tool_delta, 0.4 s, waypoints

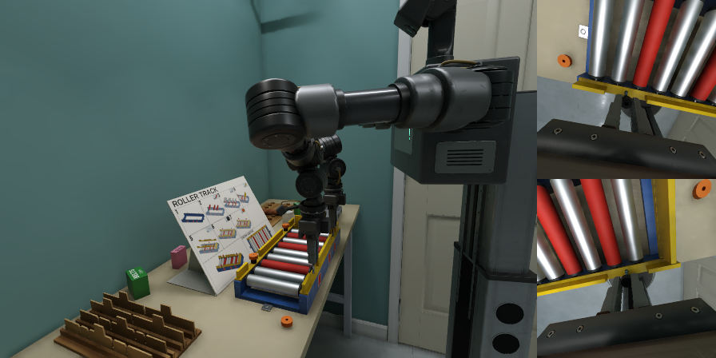R 219 349 937, 0 100 0, 41 0 91, 17. L 106 348 686, 0 100 0, 41 0 91, 17. Base. Camera 452, -1 18 98, 100 5 0

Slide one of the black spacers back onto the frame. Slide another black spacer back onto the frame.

R500500502500500500494 L499500503500500500494 B500500500
